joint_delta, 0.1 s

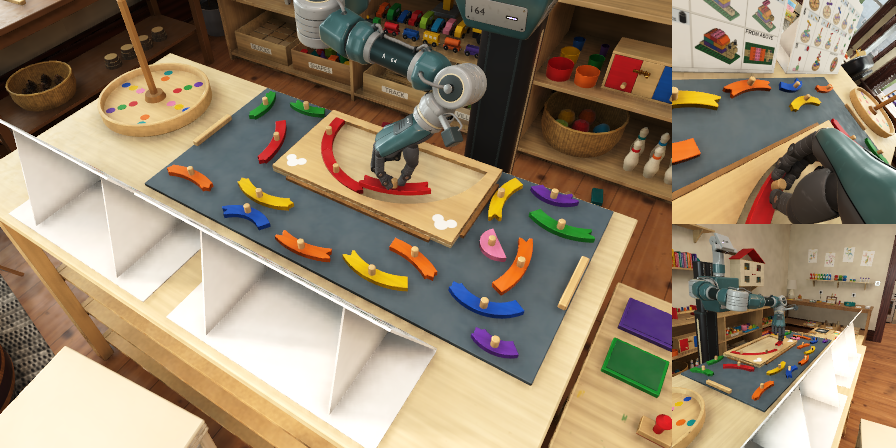R joints 86 12 -95 97 63 -114 140, 512 17 73, -1 1 -100, 52 -85 -1, 6, tips 15 36 124, 24 59 125, 6 57 125, -10 41 63, -22 39 57. Torso joints 584. Base. Camera 1186 395 780, -54 -42 -73, -57 82 -6

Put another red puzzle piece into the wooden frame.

R506500476500508525513496t500502499i500499500m500499500r500500500l500500500 T499 B500500500
